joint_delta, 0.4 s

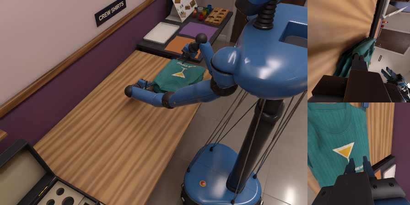R joints 5 10 136 7 -115 -95, 505 -225 206, 53 7 -85, 84 8 53, 26. L joints -4 41 38 69 -84 -9, 647 -28 74, -2 -93 -38, -1 -38 93, 3. Torso joints 637. Base. Camera -109 1000 1144, 41 -58 -70, -83 -55 -3

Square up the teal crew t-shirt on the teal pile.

L501443622497489564499 B500500500
